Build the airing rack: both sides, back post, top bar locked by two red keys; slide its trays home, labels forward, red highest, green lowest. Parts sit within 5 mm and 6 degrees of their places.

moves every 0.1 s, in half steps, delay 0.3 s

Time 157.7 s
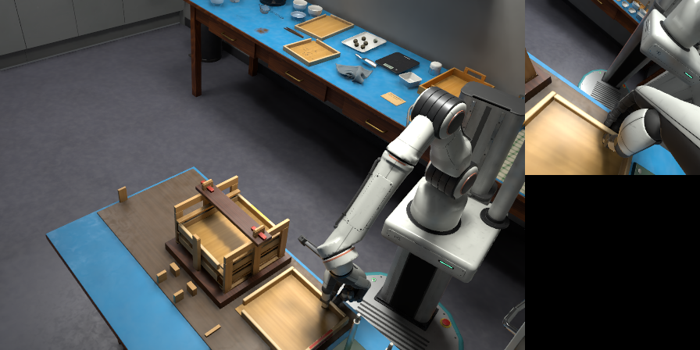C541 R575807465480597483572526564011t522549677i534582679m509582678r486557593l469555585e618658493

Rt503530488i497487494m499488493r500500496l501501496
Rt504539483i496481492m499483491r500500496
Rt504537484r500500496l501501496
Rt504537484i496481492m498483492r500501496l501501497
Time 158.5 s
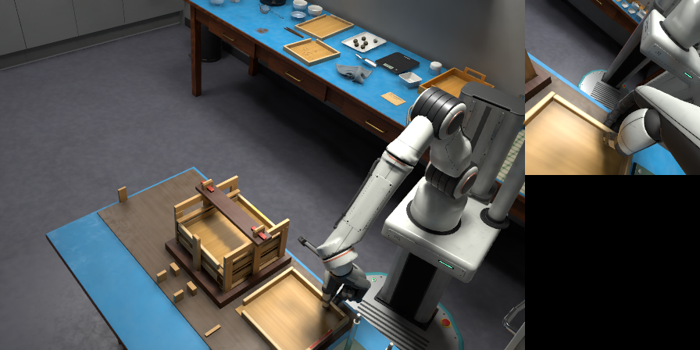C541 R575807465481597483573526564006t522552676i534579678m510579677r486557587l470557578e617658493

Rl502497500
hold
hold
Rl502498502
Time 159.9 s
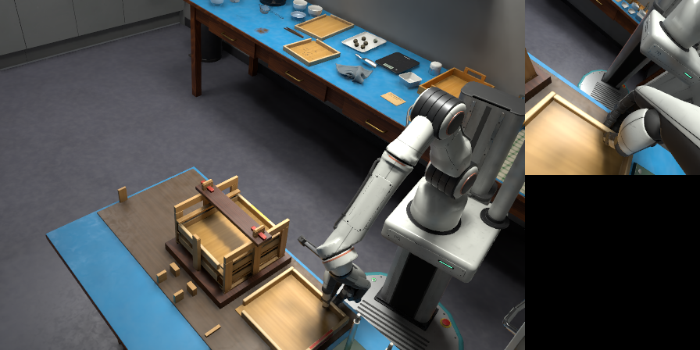C541 R575806465480597484572526564006t522552676i534579678m509579677r486558582l471554577e618657493

R538414523
R546406532500500503500
R547404538500498503500
R543404542502494501500
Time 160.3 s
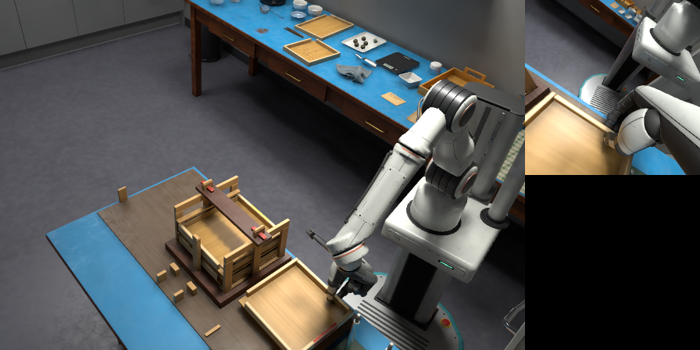C541 R579794467477596487572526565006t522552676i534579678m509579677r486558582l471554577e629650500

R535404546502490501500
R529408552502484501500
R519412564503478500500
R508420573503474500500
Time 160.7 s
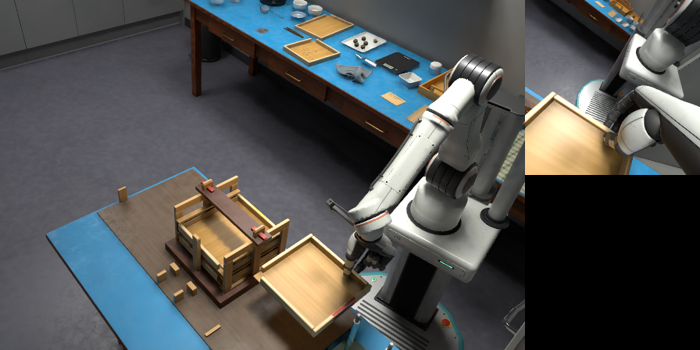C541 R588773475476596486569527567006t522552676i534579678m509579677r486558582l471554577e647642516

R491434583502468501500
R477446595502462501500
R466462602503460500500
R458474603503460502500
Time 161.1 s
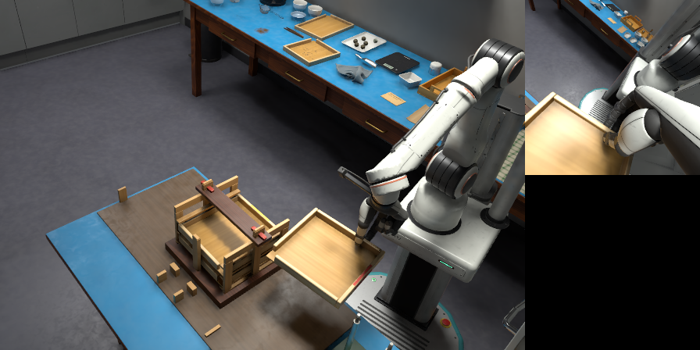C541 R592755489479596482556527579006t522552676i534579678m509579677r486558582l471554577e665641532

R456486602503462502500
R453492602505462504500
R451496606505462504500
R452500604503462502500
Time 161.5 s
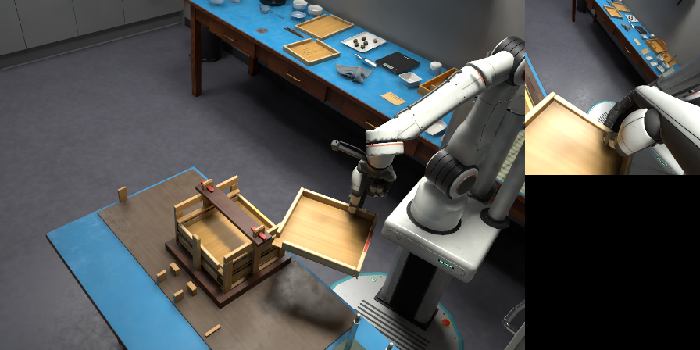C541 R585748511486596475529528591006t522552676i534579678m509579677r486558582l471554577e678643534

R452500604503462502500
R454500605504462505500
R455502606504462505500
R454504608502462504500
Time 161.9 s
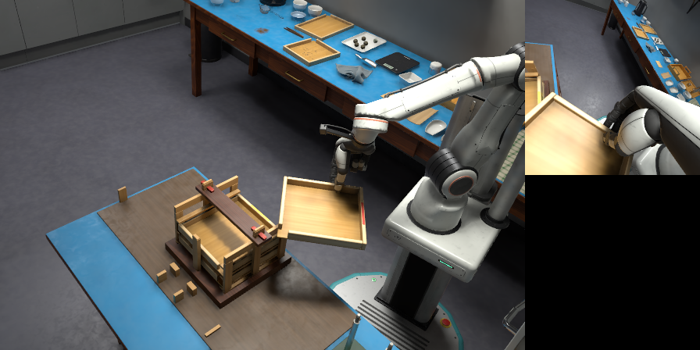C541 R575747533494596472501528596006t522552676i534579678m509579677r486558582l471554577e680643528

R452506604502460504500
R451512603502458504500
R445522596505460504500
R439534589505462504500
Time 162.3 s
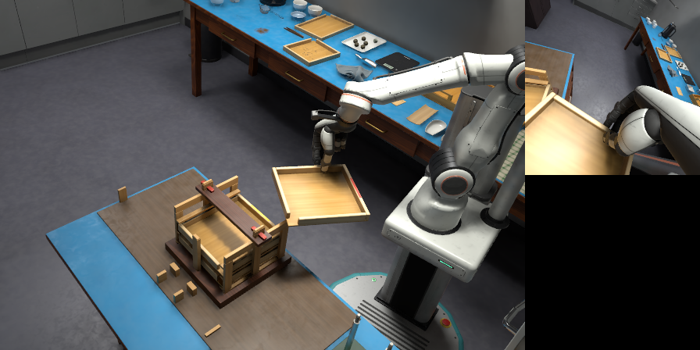C541 R565748555501596471472528592006t522552676i534579678m509579677r486558582l471554577e671641523

R433548572502464504500
R431560556500470503500
R434562538502478504500
R442558524502484504500
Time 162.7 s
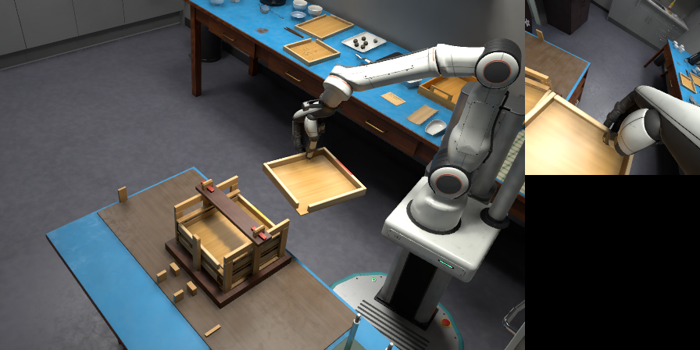C541 R553754575509596474445527579006t522552676i534579678m509579677r486558582l471554577e651641530

R457540510502490504500
R470522500
R485508496500498503500
R497502498
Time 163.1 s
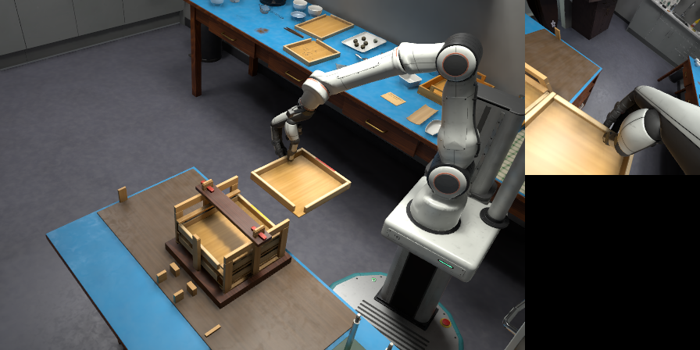C541 R540767583513596476433526569006t522552676i534579678m509579677r486558582l471554577e635644538

hold
hold
hold
R501498498497500500500
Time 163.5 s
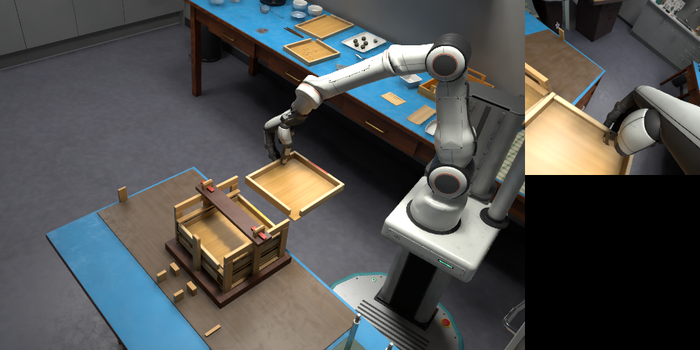C541 R537769583513597477432525568006t522552676i534579678m509579677r486558582l471554577e633645539

R500498497
R495498494500500497500
R492498491
R493500490501500496500
